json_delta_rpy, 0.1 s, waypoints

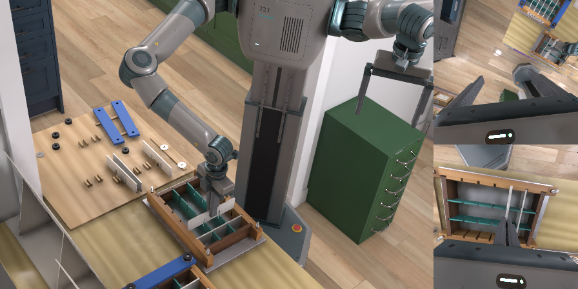R 585 -62 952, 0 0 -100, 59 81 -1, 3. L 576 360 1453, 0 0 -100, 0 -100 0, 128. Base. Camera 1837 225 2320, -74 -17 -65, -28 96 7

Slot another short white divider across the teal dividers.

{"right": {"position": {"x": -0.1, "y": -0.1, "z": -20.0}, "rotation": {"roll": 0.1, "pitch": -0.3, "yaw": -0.5}, "grip": 0.00}, "left": {"position": {"x": 0.1, "y": -0.6, "z": 0.2}, "rotation": {"roll": 0.1, "pitch": -0.1, "yaw": 0.0}}, "base": {"forward": -0.1, "left": 0.0, "turn_left": 0.0}}
